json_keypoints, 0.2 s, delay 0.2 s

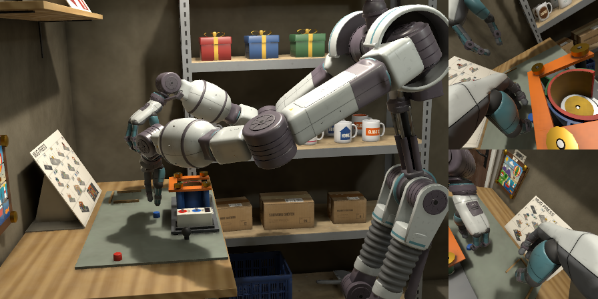R 801 -287 219, 0 0 -100, 90 43 0, 34, tips 21 31 153, 34 85 155, 9 85 155. L 763 -103 79, 0 0 -100, -27 96 0, 34, tips 21 -31 153, 34 -86 155, 9 -85 154. Base. Camera 656 1652 623, -7 -97 -22, -100 8 -3
{"right": {"points": [800.9, -286.7, 338.8, 776.9, -298.8, 218.8, 825.3, -275.5, 218.8], "thumb": [21.0, 31.1, 153.3], "index": [33.5, 85.1, 154.8], "middle": [8.9, 85.1, 154.6]}, "left": {"points": [762.7, -103.6, 198.8, 755.8, -77.3, 78.8, 770.4, -129.6, 78.8], "thumb": [21.4, -30.8, 153.0], "index": [33.5, -85.6, 154.6], "middle": [9.0, -85.4, 154.4]}, "base": [0.0, 0.0, 0.000]}

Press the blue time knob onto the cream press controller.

{"right": {"points": [800.4, -286.7, 338.1, 776.3, -298.8, 218.1, 824.8, -275.4, 218.1], "thumb": [21.2, 31.1, 153.3], "middle": [8.6, 85.2, 155.1]}, "left": {"points": [762.2, -103.3, 192.5, 755.6, -77.1, 72.5, 770.2, -129.1, 72.5], "thumb": [21.3, -30.6, 153.0], "index": [33.2, -85.3, 154.6], "middle": [9.0, -85.8, 154.4]}}
